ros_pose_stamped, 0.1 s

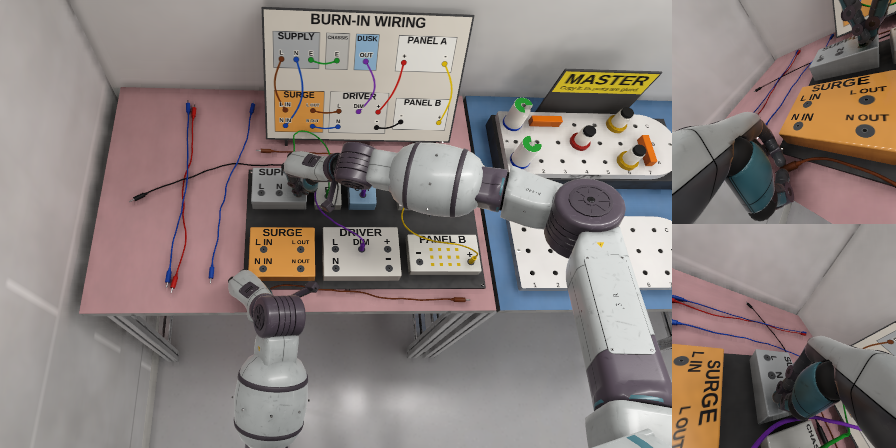R 805 39 70, 5 5 -100, 77 63 7, 0, tips 17 51 153, 31 53 152, 9 62 154. L 573 212 -4, 0 1 -100, -85 -52 0, 0, tips 24 -44 133, 27 -70 135, 9 -56 79. Base. Camera 216 198 1201, 38 -18 -91, -28 -96 7
right_pose: {position: {x: 0.8051, y: 0.0389, z: 0.0700}, orientation: {x: 0.426, y: 0.904, z: 0.035, w: 0.013}}
right_gripper: {position: 0.0000}
right_thumb: {thumb_x: 0.0174, thumb_y: 0.0514, thumb_z: 0.1526}
right_index: {index_x: 0.0311, index_y: 0.0531, index_z: 0.1515}
right_middle: {middle_x: 0.0089, middle_y: 0.0620, middle_z: 0.1538}
left_pose: {position: {x: 0.5734, y: 0.2116, z: -0.0042}, orientation: {x: -0.873, y: 0.488, z: 0.004, w: 0.002}}
left_gripper: {position: 0.0000}
left_thumb: {thumb_x: 0.0245, thumb_y: -0.0442, thumb_z: 0.1332}
left_index: {index_x: 0.0272, index_y: -0.0700, index_z: 0.1350}
left_middle: {middle_x: 0.0087, middle_y: -0.0556, middle_z: 0.0787}
base: {forward: 0.0000, left: 0.0000, turn_left: 0.000}

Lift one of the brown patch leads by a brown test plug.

right_pose: {position: {x: 0.8091, y: 0.0392, z: 0.0699}, orientation: {x: 0.427, y: 0.903, z: 0.034, w: 0.013}}
right_gripper: {position: 0.0139}
right_thumb: {thumb_x: 0.0214, thumb_y: 0.0387, thumb_z: 0.1531}
right_index: {index_x: 0.0341, index_y: 0.0772, index_z: 0.1546}
right_middle: {middle_x: 0.0094, middle_y: 0.0751, middle_z: 0.1547}
left_pose: {position: {x: 0.5751, y: 0.2117, z: -0.0050}, orientation: {x: -0.873, y: 0.488, z: 0.005, w: 0.002}}
left_thumb: {thumb_x: 0.0245, thumb_y: -0.0472, thumb_z: 0.1322}
left_index: {index_x: 0.0282, index_y: -0.0652, index_z: 0.1321}
left_middle: {middle_x: 0.0088, middle_y: -0.0556, middle_z: 0.0785}
base: {forward: 0.0001, left: 0.0000, turn_left: 0.000}
